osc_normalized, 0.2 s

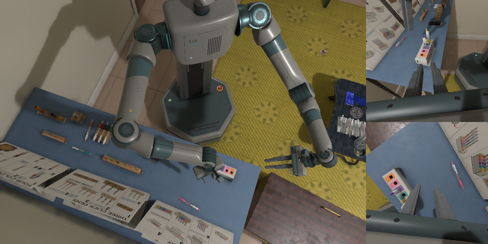R 662 -124 155, 19 2 -98, 20 -98 2, 34. L 666 161 178, -21 -79 -58, -97 26 0, 20. Base. Camera 847 -243 1552, -33 4 -94, 23 97 -4

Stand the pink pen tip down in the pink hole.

[0.157, -0.202, -0.119, -0.071, 0.182, 0.280, 0.47, 0.000, 0.000, 0.000, 0.000, 0.000, 0.000, 0.69, 0.000, 0.000, 0.000]
